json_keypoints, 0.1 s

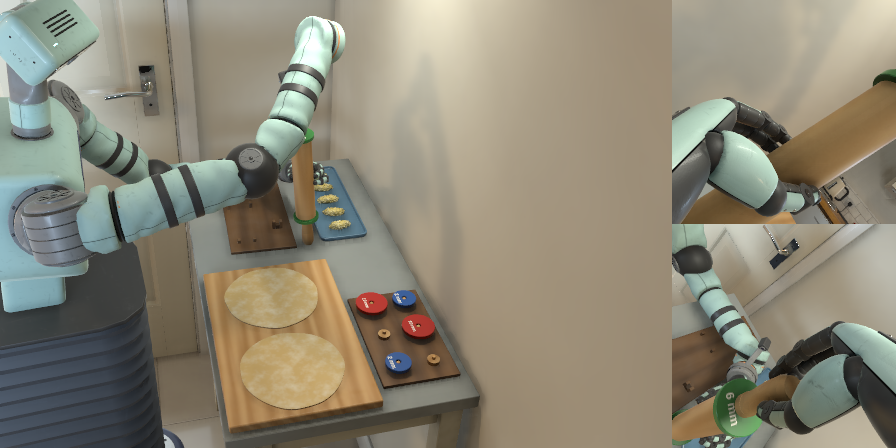R 527 58 348, 9 2 -100, -16 99 1, 20, tips 12 23 104, 18 54 105, 4 56 105. L 548 70 179, -42 -87 26, -91 42 -7, 39, tips 15 -13 105, 18 -64 105, 3 -64 106. Base. Camera 139 -1233 979, 29 78 -56, 94 -33 3
{"right": {"points": [516.4, 55.7, 467.8, 530.4, 38.5, 348.2, 523.9, 77.7, 348.4], "thumb": [11.8, 22.6, 104.2], "index": [18.0, 53.7, 105.2], "middle": [3.6, 56.3, 104.9]}, "left": {"points": [598.2, 174.2, 148.2, 521.0, 82.1, 177.1, 574.0, 57.6, 181.2], "thumb": [14.6, -13.2, 104.6], "index": [18.4, -64.4, 105.5], "middle": [3.2, -64.4, 105.6]}, "base": [0.0, 0.0, 0.000]}

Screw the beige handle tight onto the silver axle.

{"right": {"points": [517.3, 54.5, 468.4, 524.3, 45.9, 348.3, 530.2, 69.7, 349.4], "thumb": [14.9, 44.5, 97.2], "index": [17.2, 40.2, 101.2], "middle": [3.7, 49.3, 102.9]}, "left": {"points": [598.2, 174.5, 146.5, 527.9, 79.2, 175.7, 567.6, 60.8, 178.6], "thumb": [15.4, -38.0, 98.5], "index": [17.4, -50.0, 102.4], "middle": [3.2, -54.9, 103.1]}}
